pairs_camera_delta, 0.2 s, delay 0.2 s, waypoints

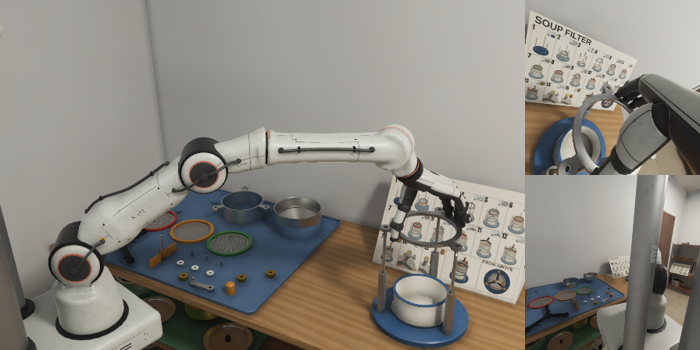R 406 128 1474, 5 89 44, 88 -25 39, 136, tips 22 -25 171, 30 156 172, 5 157 176, -18 152 172, -40 147 146. Base. Camera 1036, -4 -90 -42

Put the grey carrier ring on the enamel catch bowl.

position x=+0 y=+4 z=+3 rotation rx=+0.0 ry=+0.0 rz=-0.1 thumb thumb_x=-5 thumb_y=+17 thumb_z=+3 index index_x=-1 index_y=-15 index_z=+5 middle middle_x=+1 middle_y=-17 middle_z=+3 ring ring_x=+2 ring_y=-8 ring_z=+2 little little_x=+0 little_y=+0 little_z=-1 | base forward=+0 left=+0 turn_left=+0.0
